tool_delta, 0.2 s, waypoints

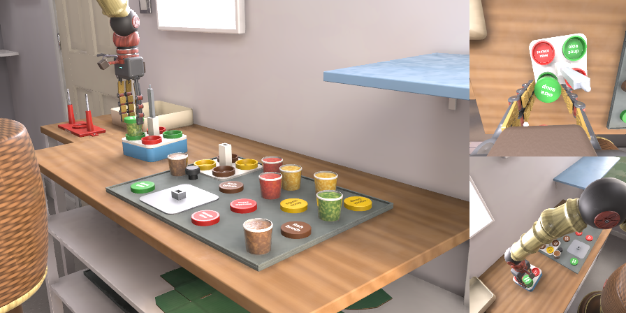R -320 341 1588, 0 100 0, 65 0 -76, 57. Base. Camera 1259, -1 29 96, 100 4 0

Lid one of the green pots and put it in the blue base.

R500500510500500500491 B500500500
